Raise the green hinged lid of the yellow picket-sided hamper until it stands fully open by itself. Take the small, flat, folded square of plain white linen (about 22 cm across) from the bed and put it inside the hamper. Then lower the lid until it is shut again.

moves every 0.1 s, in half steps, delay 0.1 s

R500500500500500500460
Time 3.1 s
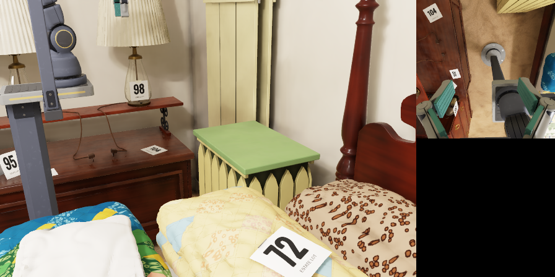C519 R427508588500600500540500408096e376442535

R511508492504502499460
R530520482508506497460
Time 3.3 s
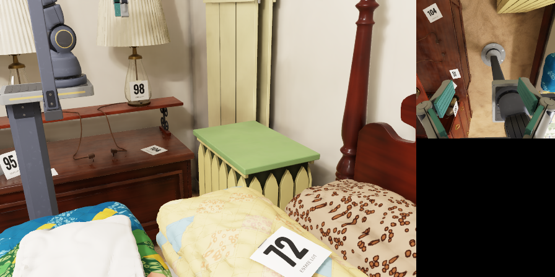C519 R428509588500600501539501408096e376442535

R549532471511510494500
R566544463517514492500
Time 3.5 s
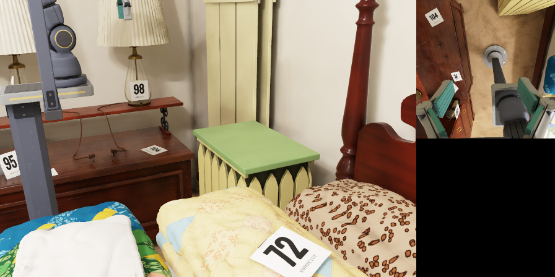C519 R433512585502600505536504407095e376442535

R577550456519514491460
R581552453519516491460
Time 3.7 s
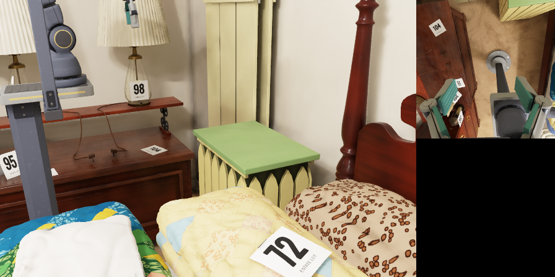C519 R442518580505599513531510406082e377442535

R581552453521516491460
R579554453523516489466
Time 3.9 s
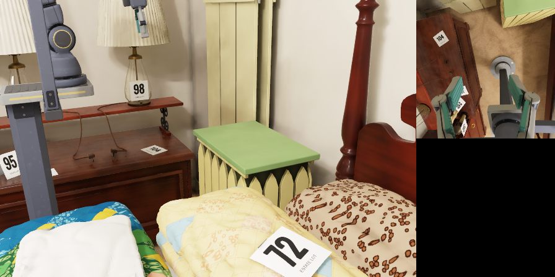C519 R450524575509598520526517405064e381441538

R578556451523518489500
R576558452523518489500
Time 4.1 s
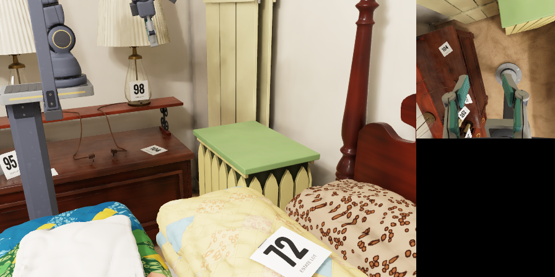C519 R459530570513595528520525405045e387441540

R576560452523520489500
R572562452525522489500
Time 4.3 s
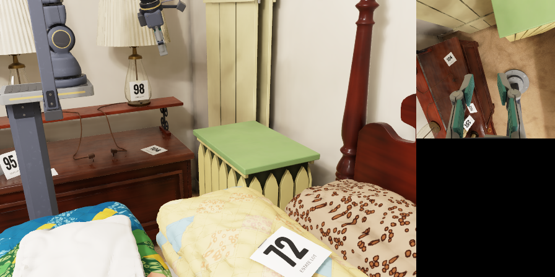C519 R467536565519592535515533407039e395441545

R566564453527522488500
R560566454526522486500
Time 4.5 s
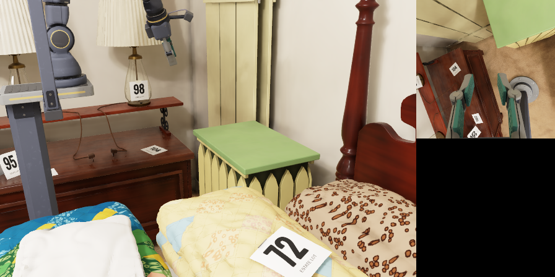C519 R474543560525587543508542410039e407443548

R553566457526522486500
R545566462528522486500
